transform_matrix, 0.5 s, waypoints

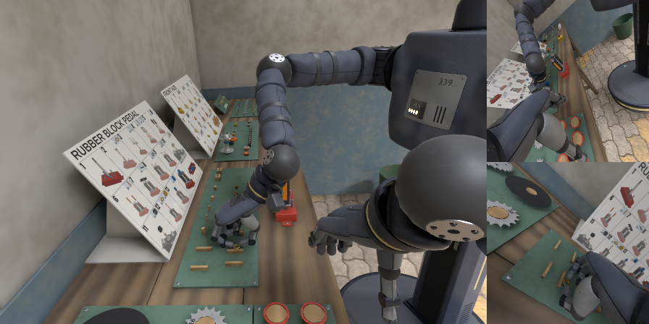R 602 2 8, 0 0 -100, 94 -34 0, 3, tips 18 33 106, 19 59 108, 7 44 65, -10 41 58, -22 41 53. L 496 265 140, 1 0 -100, 11 99 0, 96, tips 15 12 123, 21 -106 124, 4 -106 125, -13 -107 122, -28 -104 102. Base. Camera 708 494 447, -24 -87 -42, -95 30 -7
right matrix: 0.341 0.940 -0.003 0.602 0.940 -0.341 -0.003 0.002 -0.004 -0.002 -1.000 0.008; gripper: 0.003; thumb: 0.018 0.033 0.106; index: 0.019 0.059 0.108; middle: 0.007 0.044 0.065; ring: -0.010 0.041 0.058; little: -0.022 0.041 0.053
left matrix: -0.994 0.109 0.009 0.496 0.109 0.994 0.001 0.265 -0.009 0.002 -1.000 0.140; gripper: 0.096; thumb: 0.015 0.012 0.123; index: 0.021 -0.106 0.124; middle: 0.004 -0.106 0.125; ring: -0.013 -0.107 0.122; little: -0.028 -0.104 0.102
base: 0.000 0.000 0.000

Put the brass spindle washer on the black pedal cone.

right matrix: 0.334 0.943 -0.004 0.579 0.943 -0.334 -0.001 -0.012 -0.003 -0.004 -1.000 0.048; gripper: 0.001; thumb: 0.018 0.036 0.105; index: 0.019 0.056 0.106; middle: 0.007 0.044 0.066; ring: -0.010 0.042 0.059; little: -0.021 0.041 0.053
base: 0.000 0.000 -0.001
